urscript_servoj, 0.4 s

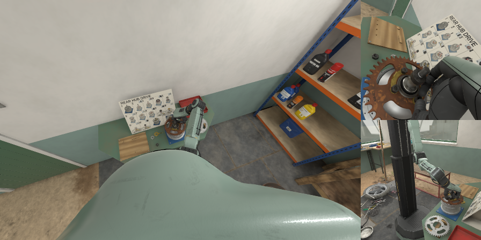R joints 28 23 72 37 -92 -85, 602 -132 146, 1 0 -100, 51 86 1, 1, tips 22 41 129, 25 68 131, 8 54 76, -14 51 68. Torso joints 826. Base. Head -14 58. Camera 97 -17 993, 52 -13 -84, -24 -97 0
servoj([0.4811, 0.4006, 1.2586, 0.6517, -1.6066, -1.4767])
rq_move(253)
set_thumb([0.022, 0.041, 0.129])
set_index([0.025, 0.068, 0.131])
set_middle([0.008, 0.054, 0.076])
set_ring([-0.014, 0.051, 0.068])
set_torso([0.826])
set_base([0.000, 0.000, 0.0000])
set_head([-0.2427, 1.0065])

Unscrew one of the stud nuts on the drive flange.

servoj([0.4830, 0.3632, 1.3262, 0.6425, -1.5704, -1.3790])
rq_move(251)
set_thumb([0.022, 0.040, 0.129])
set_index([0.025, 0.069, 0.131])
set_middle([0.008, 0.053, 0.077])
set_ring([-0.014, 0.051, 0.069])
